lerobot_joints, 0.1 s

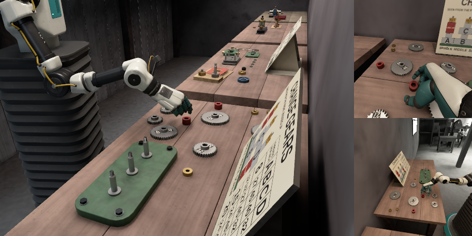R joints 17 4 89 12 -58 38, 587 -209 914, 25 50 -83, 89 -46 0, 33, tips 15 14 124, 15 80 125, 6 43 74, -10 40 66, -22 39 59. Torso joints 438. Base. Camera 659 -1182 1354, -8 90 -44, 100 8 -3
{"j1.pos": 17.2, "j2.pos": 3.7, "j3.pos": 88.9, "j4.pos": 11.8, "j5.pos": -58.0, "j6.pos": 37.5, "grip.pos": 34, "thumb_x.pos": 14.9, "thumb_y.pos": 13.9, "thumb_z.pos": 124.3, "index_x.pos": 15.1, "index_y.pos": 79.7, "index_z.pos": 125.3, "middle_x.pos": 6.3, "middle_y.pos": 43.5, "middle_z.pos": 74.4, "ring_x.pos": -9.9, "ring_y.pos": 40.1, "ring_z.pos": 66.4, "little_x.pos": -21.7, "little_y.pos": 38.6, "little_z.pos": 59.5, "t1.pos": 437.9, "forward.pos": 0.0, "left.pos": 0.0, "turn_left.pos": 0.0}

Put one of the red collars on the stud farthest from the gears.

{"j1.pos": 17.2, "j2.pos": 3.5, "j3.pos": 87.1, "j4.pos": 11.0, "j5.pos": -55.8, "j6.pos": 37.7, "grip.pos": 34, "thumb_x.pos": 14.6, "thumb_y.pos": 13.8, "thumb_z.pos": 124.4, "index_x.pos": 15.1, "index_y.pos": 79.9, "index_z.pos": 125.3, "middle_x.pos": 6.3, "middle_y.pos": 43.5, "middle_z.pos": 73.6, "ring_x.pos": -9.9, "ring_y.pos": 39.7, "ring_z.pos": 66.0, "little_x.pos": -20.8, "little_y.pos": 39.3, "little_z.pos": 59.3, "t1.pos": 437.9, "forward.pos": 0.0, "left.pos": 0.0, "turn_left.pos": 0.0}
